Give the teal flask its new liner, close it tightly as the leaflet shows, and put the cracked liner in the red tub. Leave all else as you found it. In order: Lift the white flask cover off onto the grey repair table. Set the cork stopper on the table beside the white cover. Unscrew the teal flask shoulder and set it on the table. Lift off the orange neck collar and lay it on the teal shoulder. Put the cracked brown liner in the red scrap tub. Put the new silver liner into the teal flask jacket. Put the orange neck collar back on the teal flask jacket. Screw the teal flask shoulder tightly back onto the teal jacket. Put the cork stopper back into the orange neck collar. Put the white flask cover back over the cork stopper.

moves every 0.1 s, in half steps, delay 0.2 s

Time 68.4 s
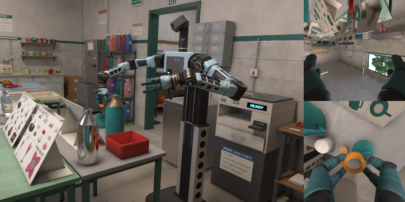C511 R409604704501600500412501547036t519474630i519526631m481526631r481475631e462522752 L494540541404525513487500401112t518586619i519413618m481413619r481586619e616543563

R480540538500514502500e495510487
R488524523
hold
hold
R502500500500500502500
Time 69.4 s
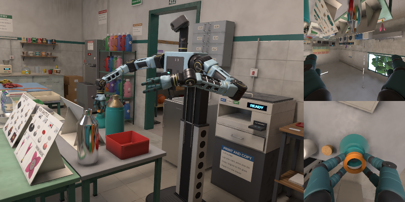C511 R402616716500600500419500558036t519474630i519526631m481526631r481475631e461526750 L494540541404525513487500401112t518586619i519413618m481413619r481586619e616543563

R504524498
R504518498
hold
hold
hold
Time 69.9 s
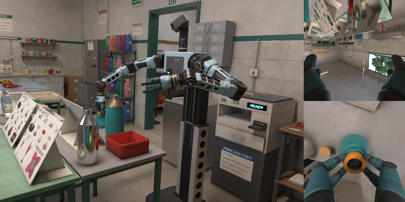C511 R402620716500600500419500558036t519474630i519526631m481526631r481475631e461528748 L494540541404525513487500401112t518586619i519413618m481413619r481586619e616543563

Rt500507499i500488497m500487496r500512497
R500498500t500502500i500496499m500496499r500504499
Rt500499500i500501500m500501500r500499500
Rt500497500i500503500m500503500r500497500
Rt500495500i500505500m500505500r500495500
R502494502t500491500i500509500m500509500r500490500
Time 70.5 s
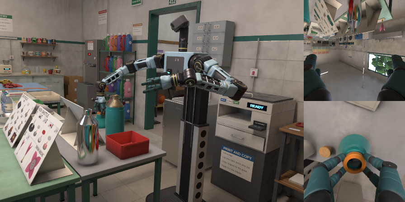C511 R402621715500600500419500558038t519473631i519527631m481527631r481473631e461528748 L494540541404525513487500401112t518586619i519413618m481413619r481586619e616543563

R502478502r500492500
R504458498t500496500i500505500m500505500r500495500
R514436483500494502500
R524418464500488504500
R538408444500482504500
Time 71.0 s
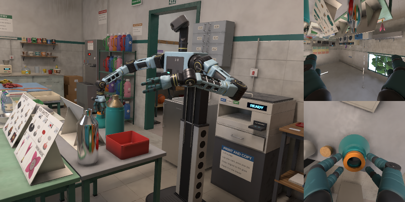C511 R402618715500600500419500558056t519464631i519536631m481536631r481464631e461527749 L494540541404525513487500401112t518586619i519413618m481413619r481586619e616543563

R546402426499476506500
R553402415497472506500
R555404409497470508500
R557406409497470508500
R558406407497470508500
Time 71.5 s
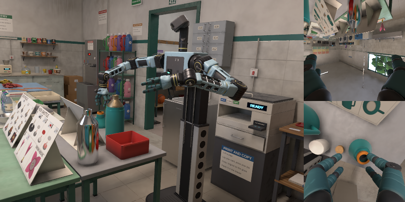C511 R409600704496600499412497547056t519464631i519536631m481536631r481464631e464520755 L494540541404524513487500401112t518586619i519413618m481413619r481586619e616543563

R558406407499470508500
R558406405499468506500e480478476
R558408405499468506500
R558408405497468506500
R560414402500468502500
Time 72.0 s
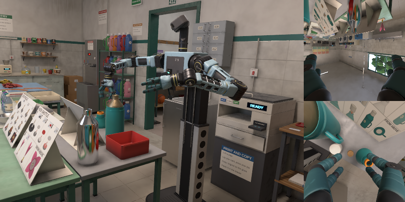C511 R420581686490599496404491528056t519464631i519536631m481536631r481464631e463517754 L494540541404524513487500401112t518586619i519413618m481413619r481586619e616543563

R562422400500468500500
R563438398505470494500
R561456398507472489500
R556474407510474485500
R546486422510478485500e475488409
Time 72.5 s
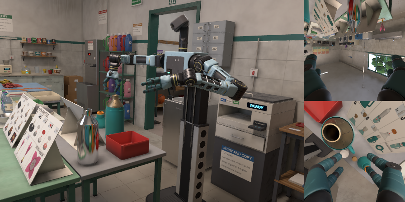C511 R432565665489599494401489506056t519464631i519536631m481536631r481464631e456513743 L494540541404525513487500401112t518586619i519413618m481413619r481586619e616543563

R534494443507484487500
R524498464
R514500481503496494500
hold
hold
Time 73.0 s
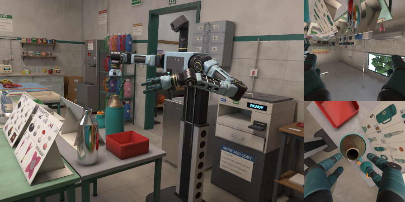C511 R441561650499600500400499491056t519464631i519536631m481536631r481464631e451511726 L494540541404525513487500401112t518586619i519413618m481413619r481586619e616543563

hold
hold
R502514502t500505500i500490500m500490500r500505500
R504530502
R504548502t500505500i500495500m500495500r500505500
R502556502t500505500i500496500m500496500r500505500
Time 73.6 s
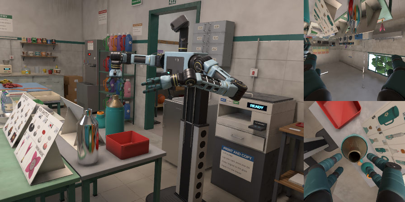C511 R441562649500600500400500491054t519465631i519535631m481535631r481465631e451511725 L494540541404524513487500401112t518586619i519413618m481413619r481586619e616544563

R502556502t500505500r500505500
R502550502r500505500
R502532502t500505499i500491498m500491498r500509498
R502516502t500501500i500499500m500499500r500501500
Rt500506499i500491498m500490498r500509498
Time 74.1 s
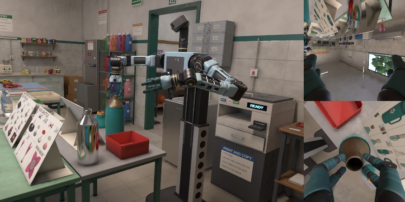C511 R442572649500600501400500491038t519473631i519527631m481527631r481472631e451515725 L494540541404525513487500401112t518586619i519413618m481413619r481586619e616544563

Rt500499501i500503501m500503501r500498501
hold
Ri500505501m500505501
R502500502t500505500i500501500m500501500r500499500
R502502502i500501500
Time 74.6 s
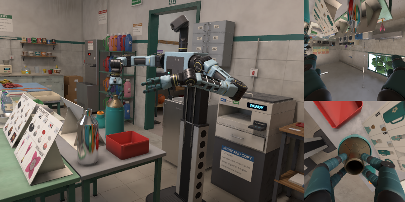C511 R442574649500600500400500491032t519475631i519524630m481524631r481476631e451516725 L494540541404524513487500401112t518586619i519413618m481413619r481586619e616544563

hold
R502500502t500505500
R502498502t500505500
Rt500502500
Rt500506498i500490498m500489498r500511498
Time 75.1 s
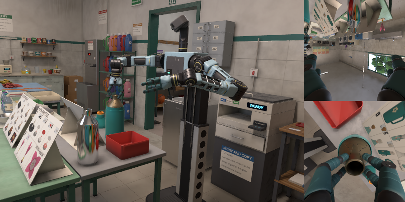C511 R442575649500600500400500491029t519480631i519526631m481526631r481475631e451516725 L494540541404524513487500401112t518586619i519413618m481413619r481586619e616544563

Rt500510496i500482495m500481495r500518495
hold
Rt500512495i500485495m500480493r500517494
R502484502t499514494i500483493m500477491r500520492
R502462502t499516493i500479492m500473489r500524490
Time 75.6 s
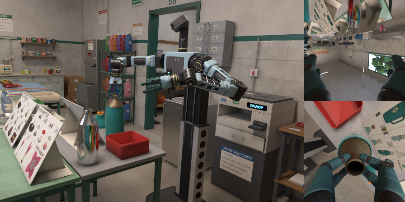C511 R442575648500600500400500491019t519484630i519519630m481523631r481480630e451516725 L494540541404525513487500401112t518586619i519413618m481413619r481586619e616544563

R502428502t499516493i500477491m500472488r500525489
R502394502t499518492i500474489m500468486r500528487
R502368502t499520490i500472486m500466483r500531484
R502356502t499521490i500471485m500464482r500533483
R502352502
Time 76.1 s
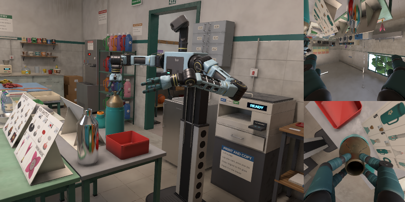C511 R442566649500600500400500491016t519486630i519518630m481522631r481480630e451513725 L494540541404525513487500401112t518586619i519413618m481413619r481586619e616544563

R502352502t499520490m500465481e504436478
R502350502e510420479
R504350500e518402480
R506352497500498500500e527392475
R511356489500496500500e537388470
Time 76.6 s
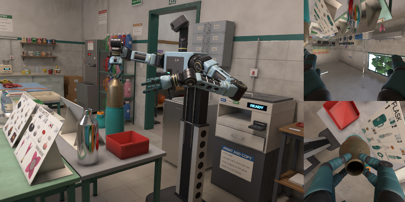C511 R442537649500600500400500491015t520487630i519518630m481522631r481481630e452502722 L494540541404525513487500401112t518586619i519413618m481413619r481586619e616543563

R519364474500492500500e545388456
R527376454500488500500e550396439
R535402437500484502500e546420424
R540438424500482502500e539450417
R545484414498480502500
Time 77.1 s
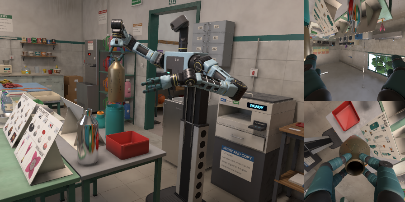C511 R444509645501600500401501487015t520487630i519518630m481522631r481481630e459480715 L494540541404525513487500401112t518586619i519413618m481413619r481586619e616543563

R547530408498478500500
R547568408498476500500
R545590412498476500500
R544604418498478500500
R542608422498478500500t498519491i501471484m501465481r501533482
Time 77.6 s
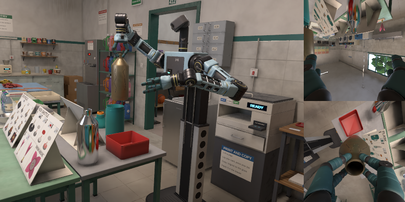C511 R452507627500600501404500473015t520487629i519518630m481522631r481481630e464475699 L494540541404524513487500401112t518586619i519413618m481413619r481586619e616543563

R544610422498480500500e505542434
R542610422498480500500e509546431
R542610424498480500500e515546429
R540606426498480500500e517556429
R537596433498482502500e519558434
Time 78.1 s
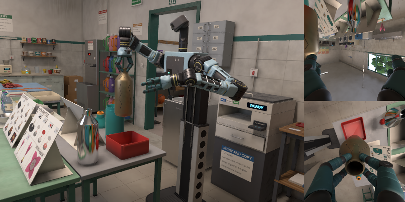C511 R461529610500600501409501459015t520487630i519518630m481522631r481481630e464483686 L494540541404525513487500401112t518586619i519413618m481413619r481586619e616543563

R532580445498484502500e520552444
R524562458496488500500
R519544474498492500500t498518491i501471485m501465481r501533482
R512526485498494500500
R507512495
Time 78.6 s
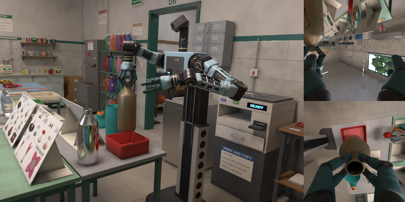C511 R468547596500600501415501448015t520487630i519518629m481522631r481481630e468493673 L494540540404525513487500401112t518586619i519413618m481413619r481586619e616543563

Ri501471485m501465481r501533482
Ri501471485m501465481r501533482
Rt498518492i501471485m501465481r501533482
Ri501471485m501465481r501533482
R502500504i501471485m501465481r501533482
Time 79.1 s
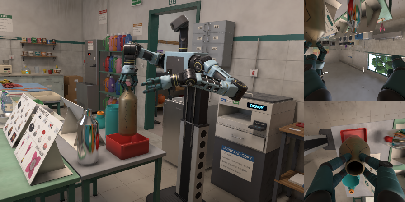C511 R469551593500600500416500446015t519486630i519518630m481522631r481481630e469495670 L494540541404525513487500401112t518586619i519413618m481413619r481586619e616543563

R504520504i501471485m501465481r501533482
R506548505i501471485m501465481r501533482
R506582505i502471485m501465481r501533482
R504606504i502471485m501464481r501533482
R504606504i502471485m502464481r502533482
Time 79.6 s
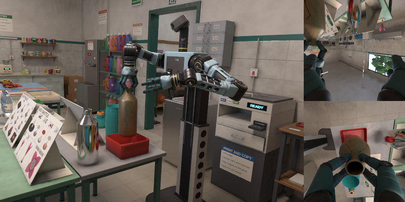C511 R469555593500600501416500446015t519486630i519518630m481522631r481481630e469496670 L494540541404524513487500401112t518586619i519413618m481413619r481586619e616543563

R504592504i502471485m502464481r502533482
R504566504i502471485m502464481r502533482
R502544504i502471485m502464481r502533482
R502524504i502471485m502464481r502533482
Ri502471485m502464481r502533482
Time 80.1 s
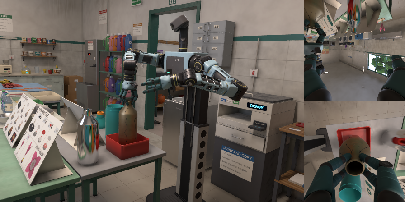C511 R470574593500600501416501446015t519486630i519518630m481522631r481481630e468506669 L494540541404525513487500401112t518586619i519413618m481413619r481586619e616543563

Ri502471485m502464481r502533482
Ri502471485m502464481r502533482
Ri502471485m502464481r502533482
Ri502471485m502464481r502533482
Rt499509497i501484494m501480493r501518493
Rt500499500i500500501m500501500r500499500
Rt500498500i500502500m500502500r500498500
Rt500496500i500504500m500504500r500497500
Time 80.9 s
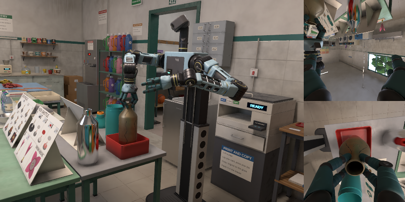C511 R470578593500600500416500446016t519486630i519518630m481522631r481480630e468508669 L494540541404524513487500401112t518586619i519413618m481413619r481586619e616543563

Rt499487500i500511500m500510500r500490500
R500498504t499481500i500516500m500514500r500485500
R500486504t499481500i500512501m500509500r500487500
R502466504t499491500i500505500m500502500r500496500
R502446504t500500501
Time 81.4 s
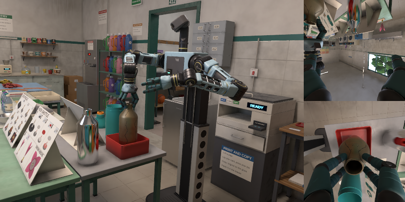C511 R470578593500600500416500446039t519473631i519528630m481531631r481471631e468507669 L494540541404524513487500401112t518586619i519413618m481413619r481586619e616543563

R502434504
R502436504
R502448502i500500501
R502464502
hold
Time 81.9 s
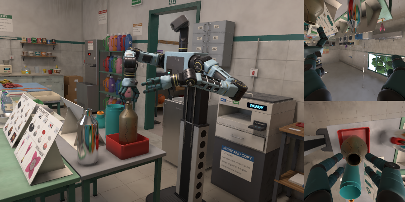C511 R470568593500600500416500446050t519466631i519533630m481534631r481466631e468503670 L494540541404524513487500401112t518586619i519413618m481413619r481586619e616543563

R502492504
hold
hold
hold
B500505505
B499513515
